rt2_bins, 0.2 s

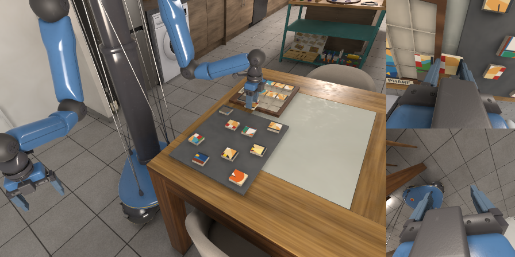R 445 -457 855, 0 0 -100, 0 -100 0, 94. L 374 448 819, 0 -1 -100, 40 -91 1, 49. Base. Camera 1068 -208 1452, -69 33 -64, 49 87 -8

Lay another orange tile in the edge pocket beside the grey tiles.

0 128 128 128 128 128 128 0 128 163 125 128 128 128 158 128 128 128
